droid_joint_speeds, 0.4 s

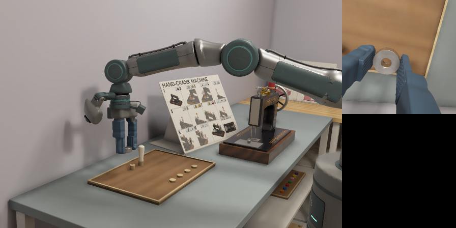R joints 7 67 40 7 79 22, 768 -56 99, -8 13 -99, 51 86 7, 38. Torso joints 167. Base. Camera 510 1190 521, 8 -97 -23, -99 -10 5

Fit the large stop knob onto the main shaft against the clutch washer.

[0.27, -0.36, 0.51, 0.57, 0.34, 0.31, 0.63, 0.000, 0.000, 0.000, 0.000]
